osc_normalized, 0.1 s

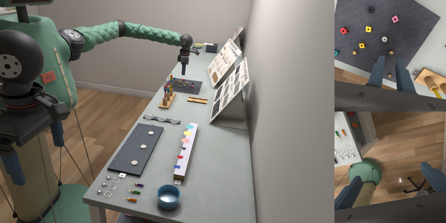R 508 -538 1192, 0 0 -100, 0 -100 0, 110. L 609 683 970, 0 -1 -100, 22 -98 1, 21. Base. Camera 834 -859 1526, -18 86 -48, 97 23 4

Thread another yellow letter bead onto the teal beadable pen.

[0.001, 0.003, 0.001, 0.000, 0.000, 0.000, -1.00, 0.028, 0.101, -0.093, -0.009, 0.008, 0.045, 0.61, 0.000, 0.000, 0.000]
